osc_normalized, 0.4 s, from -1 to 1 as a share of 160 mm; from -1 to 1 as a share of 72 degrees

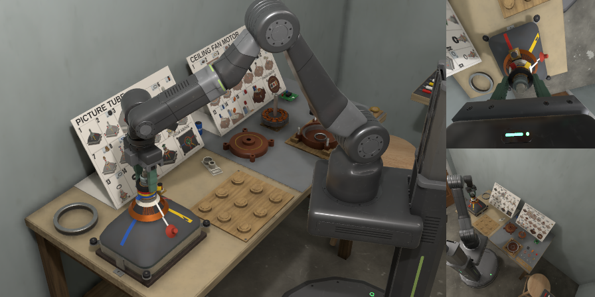R 591 206 223, -1 0 -100, -77 63 0, 50. Base. Camera 152 1361 1198, 16 -80 -58, -98 -20 0

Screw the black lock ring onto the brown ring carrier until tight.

[0.000, 0.000, 0.000, -0.003, 0.001, -0.022, -0.19, 0.000, 0.000, 0.000]
